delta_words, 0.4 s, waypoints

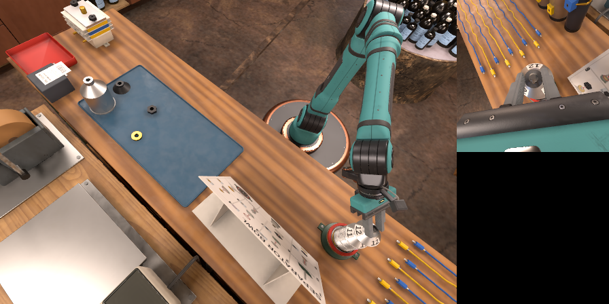R 458 659 121, 31 71 -64, -90 0 -43, 30. Base. Camera 874, 7 88 46, 100 -8 0

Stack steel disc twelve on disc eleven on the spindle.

R right 1 down 34 near 2 tipaway 4 tipleft 2 close 9 B500500500
